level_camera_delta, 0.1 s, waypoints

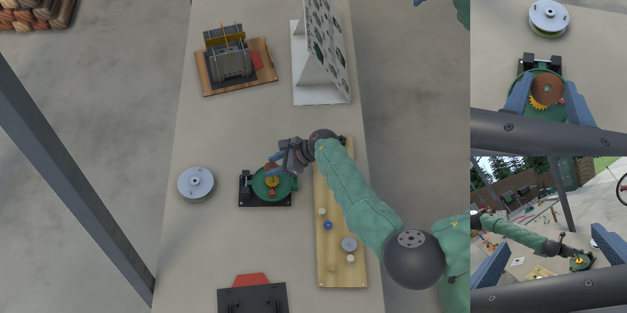R 334 923 1091, -74 7 -66, -66 12 75, 110. L -26 1329 831, -72 68 13, 18 0 98, 43. Camera 1484, -9 83 55, 99 10 0

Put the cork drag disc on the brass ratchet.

R499500500500500500500 L500507500500500500497
